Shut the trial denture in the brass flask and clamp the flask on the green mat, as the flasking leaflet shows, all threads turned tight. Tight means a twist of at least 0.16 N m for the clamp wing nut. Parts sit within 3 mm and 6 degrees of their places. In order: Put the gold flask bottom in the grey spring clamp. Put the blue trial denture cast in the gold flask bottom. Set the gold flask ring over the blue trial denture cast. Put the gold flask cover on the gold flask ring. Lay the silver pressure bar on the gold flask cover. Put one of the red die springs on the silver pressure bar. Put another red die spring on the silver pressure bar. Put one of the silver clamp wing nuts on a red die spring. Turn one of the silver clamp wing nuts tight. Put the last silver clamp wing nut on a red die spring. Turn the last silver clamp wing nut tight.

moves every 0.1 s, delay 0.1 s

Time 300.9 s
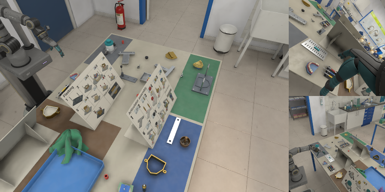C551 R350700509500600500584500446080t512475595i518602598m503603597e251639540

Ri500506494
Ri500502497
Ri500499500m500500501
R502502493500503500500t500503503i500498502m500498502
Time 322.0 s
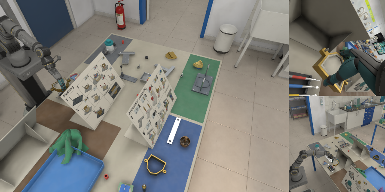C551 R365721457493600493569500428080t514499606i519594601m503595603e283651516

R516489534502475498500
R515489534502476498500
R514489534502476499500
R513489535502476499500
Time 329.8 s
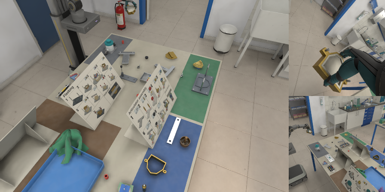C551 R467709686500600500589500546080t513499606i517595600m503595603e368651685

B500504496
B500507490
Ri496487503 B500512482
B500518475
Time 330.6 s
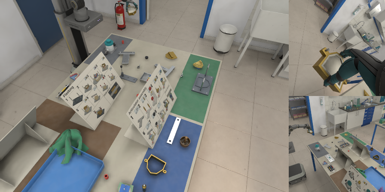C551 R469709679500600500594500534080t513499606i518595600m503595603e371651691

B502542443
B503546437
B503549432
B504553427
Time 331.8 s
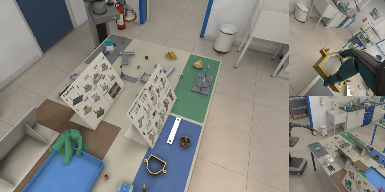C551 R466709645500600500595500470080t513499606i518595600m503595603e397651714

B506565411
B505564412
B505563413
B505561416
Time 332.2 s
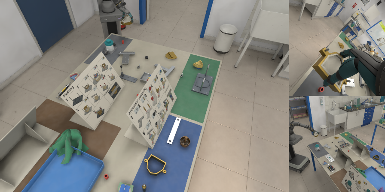C551 R460709633500600500585500447080t513498606i518595600m503595603e410651717

B505559419
B504557422
B503554425
B503550430
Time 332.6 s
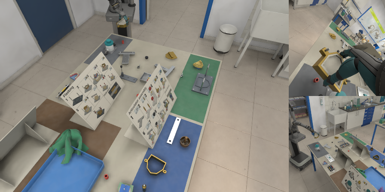C551 R452709624500600500570500429080t514498606i518595600m503595603e422651717

B503547435
B503543441
B502539446
B501535452
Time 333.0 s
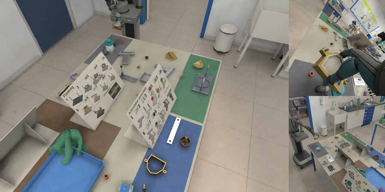C551 R444709618500600500557500418080t514498606i518595600m503595603e430651716

B501530459
Rt499528500i496488503m504483502 B501525466
B501520473
B500515479
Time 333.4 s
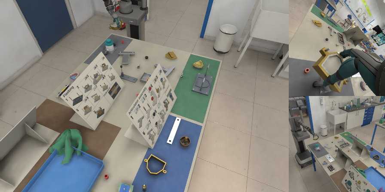C551 R439709616500600500548500412080t513499606i518595600m503595603e436651714

B500510487
B500505494
B501504499
B502507500
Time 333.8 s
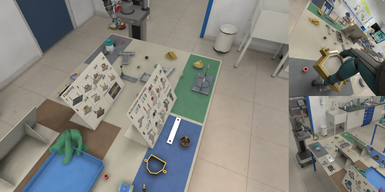C551 R438709615500600500546500411080t513499606i518595600m503595603e437651713

B504514500
B506522500
B507529500
B509535500
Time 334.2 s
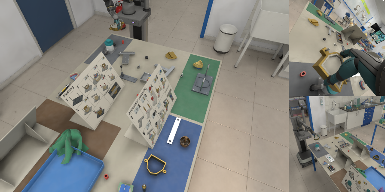C551 R444709610500600500546500411080t513499606i518595600m503595603e444651708

B510541500
B512547500
B514552499
B515557499
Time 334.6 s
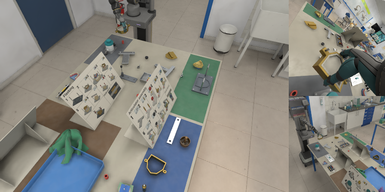C551 R459709598500600500546500411080t513499606i518595600m503595603e459651696

B516561499
B517565500
B518568500
B518571499
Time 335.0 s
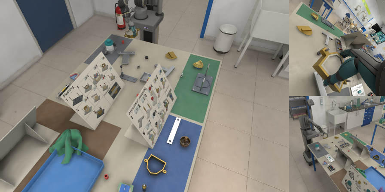C551 R480709581500600500546500411080t513499606i518595600m503595603e480651679

B518572499
B519574499
B520575500
B520575499
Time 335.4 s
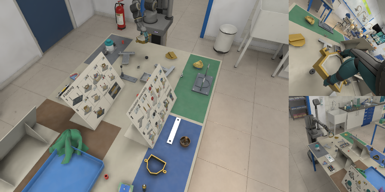C551 R504709561500600500546500411080t513499606i518595600m503595603e504651659

B519574499
B518573499
B518571500
B518569500
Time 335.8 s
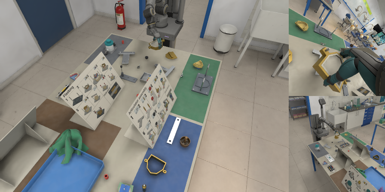C551 R528709542500600500546500411080t513499606i518595600m503595603e528651640

B517566500
B516562499
B515558499
B514553499
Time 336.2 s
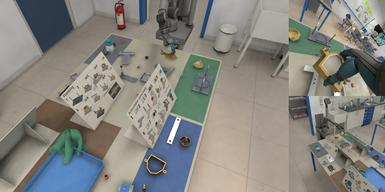C551 R548709525500600500545500411080t513499606i518595600m503595603e548651623

B513548500
B511542500
B509537500
B508531499
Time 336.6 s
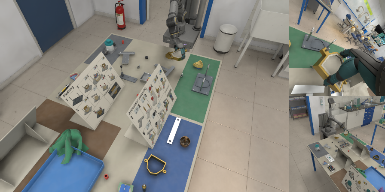C551 R562709513500600500545500411080t513499606i518595600m503595603e563651611

B506524500
B505517500
Rm504482502 B503510500
hold
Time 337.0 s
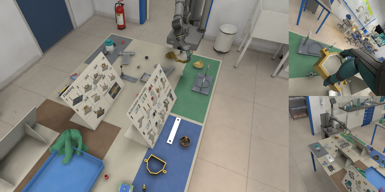C551 R569709508500600500545500411080t513499606i518595600m503595603e569651606

hold
hold
hold
R507499495499496501500
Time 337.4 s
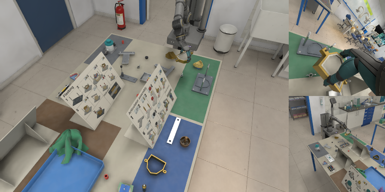C551 R569709508500600500545500411080t513499606i518595600m503595603e569651606

R515500490499491502500
R526501484498485504500
R533501480497481505500
R537502478496479505500
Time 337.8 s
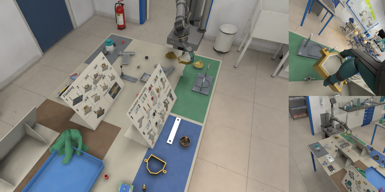C551 R575710503496600498557501418080t513499606i518595600m503595603e569653601

R540502478496478505500
R541502479496477505500
R542502480495477505500
R543502481495477504500
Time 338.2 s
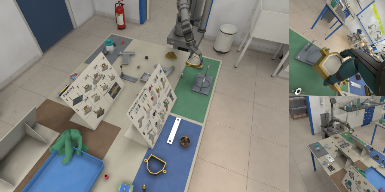C551 R588711496492599493575502434080t513499606i518595600m503595603e571660593

R543504482494478504500
R543512484495479503500
R540523486495480503500
R531539490496485502500
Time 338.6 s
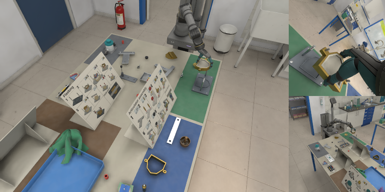C551 R602715490490598485589502454080t513499606i518595600m503595603e576669585

R519552494497490501500
R509555498
R502552500499498500500
R500542500
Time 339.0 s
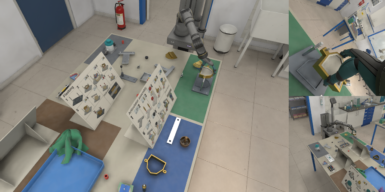C551 R607732488491598482592502462080t513499606i518595600m503595603e576675581

R499534501
R500526501
R500521501
R500513501
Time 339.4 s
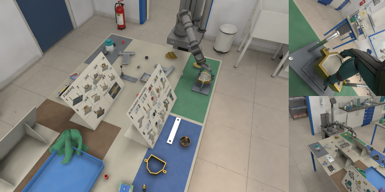C551 R607743488491598482592502462080t513499606i518595600m503595603e575678580

R499506501
hold
hold
hold
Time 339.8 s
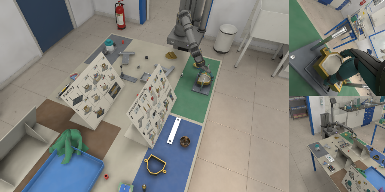C551 R607745488491598482592502462080t513499606i518595600m503595603e575679579

hold
hold
hold
R499496501
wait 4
R499502501499500501500
R499506501498500502500
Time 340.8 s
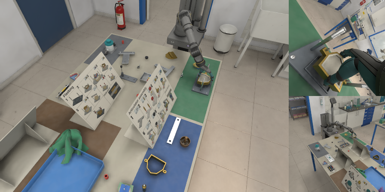C551 R607745488490598482592502462080t513499606i518595600m503595603e575679579

R498509501
R498508501498500502500
R499506501
R499504501
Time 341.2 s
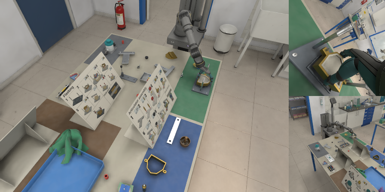C551 R606748488488597480592503462080t513499606i518595600m503595603e575679579

R500503501t498527500m503481502
R499503501
R499503501
R499502501
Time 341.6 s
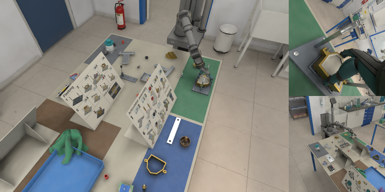C551 R606750488488597480592504462080t513499606i518595600m503595603e575680579

R499502501
R500502501
hold
R500499501
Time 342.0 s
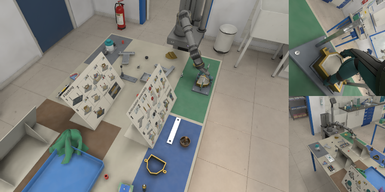C551 R606751488488597480592503462080t513499606i518595600m503595603e575680579

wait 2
R499501501t499514501i498494502m502491502
Rt501500500i501500500m501500500
Rt500499500i500501499m500501499
Rt500499500i500502499m500501499
Rt500499500i499502499m500502499
Rt500499500i499503498m501502498
R500499500t500488495i500509493m501507494
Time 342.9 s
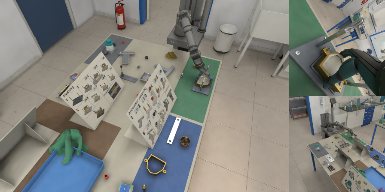C551 R606751488488597480592504462080t513495605i517599598m503599601e574680579

Rt502478488i500510492m501509492
Rt502482490i500507495m500506495
Rt499491494i500502499m500500499
R499493501i500498502m500497502
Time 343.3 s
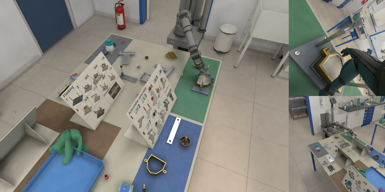C551 R606751488488597480592504462080t514476595i518608591m503606595e575680579

R499482501t499500500i500496503
R499466501i500496503
R498450501500501500500i500497503
R488444504501503499500
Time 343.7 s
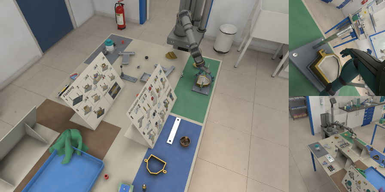C551 R606743488488597480592504462080t513476595i517604595m503603597e575677580

R472447509501507499500
R454459515502510498500
R441474521502513498500
R435485525503514498500
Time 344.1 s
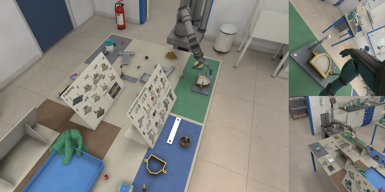C551 R595729492488598482588503453080t513476595i517603596m503603597e571667587

R433491529503515498500
R433493532503515498500
R435494535502515498500
R436494538502516498500
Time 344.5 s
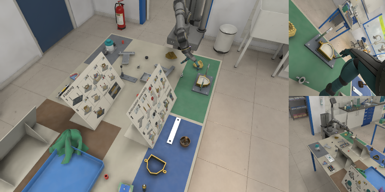C551 R574726502487598487580502439080t513476595i517603596m503603597e563659597

R439494540502516498500
R441494543503516498500
R443493546503516498500
R445493548502517498500
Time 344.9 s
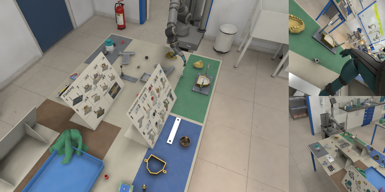C551 R555724515488599491568502426080t513476595i517603596m503603597e559653609

R448493551502517498500
R449493552502518497500
R449493552502518497500
R447492550502519497500
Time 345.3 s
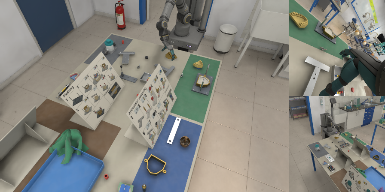C551 R538722532489599495552501415080t513476595i517603596m503603597e561647620

R444491546502519497500
R441489542501519497500
R439488539501520497500
R438488538501520497500
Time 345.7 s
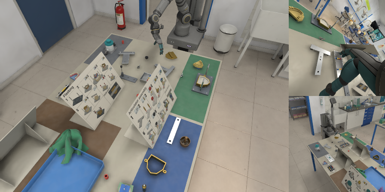C551 R520719546492600498533501406080t513476595i517603596m503603597e561645626

R438488539501520497500
R440488541501519497500
R442488544500519497500
R445488547500519497500
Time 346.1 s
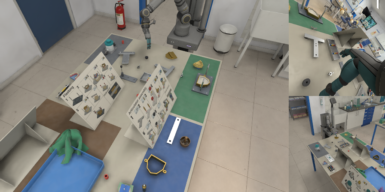C551 R501715559495600500512501401080t513476595i517603596m503603597e558646628

R447488550500520498500
R451488551500519498500
R455489550500518498500
R461490546500516498500
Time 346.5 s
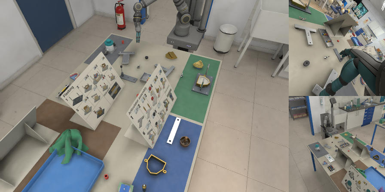C551 R485711575498600500491500400080t513476595i517603596m503603597e555647632

R466491542500514498500
R475493533500511499500
R485496521
R494498509
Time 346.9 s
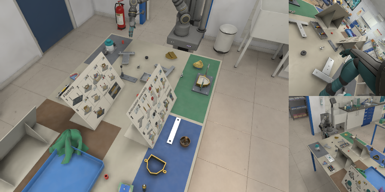C551 R475709586500600500477500403080t513476595i517603596m503603597e552649634

hold
R500500500500500500500
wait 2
B499497500
B498491500
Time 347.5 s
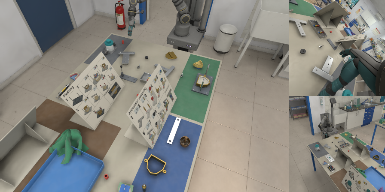C551 R475709587500600500477500403080t513476595i517603596m503603597e552649635

B496484500
B494477500
B492471500
B490464500
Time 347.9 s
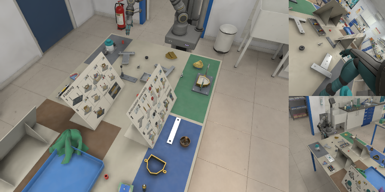C551 R468709593500600500477500403080t513476595i517603596m503603597e545649640

B488458500
B487452500
B486447500
B484443501
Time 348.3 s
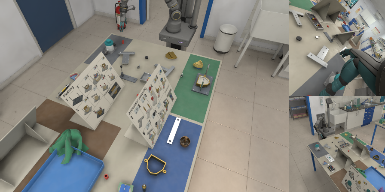C551 R453709606500600500477500403080t513476595i517603596m503603597e530649653

B483439501
B482435500
B482431500
B481429500
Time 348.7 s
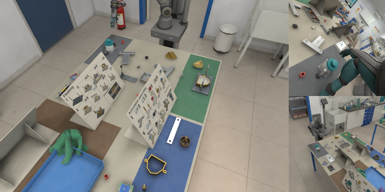C551 R432709623500600500477500403080t513476595i517603596m503603597e509649671

B480427500
B479426500
B480425500
B480425500
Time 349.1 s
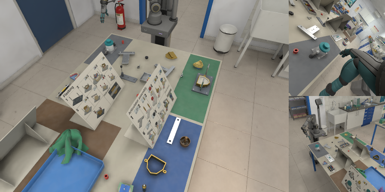C551 R408709644500600500477500403080t513476595i517603596m503603597e485649691

B480426501
B480428501
B481430500
B482432500
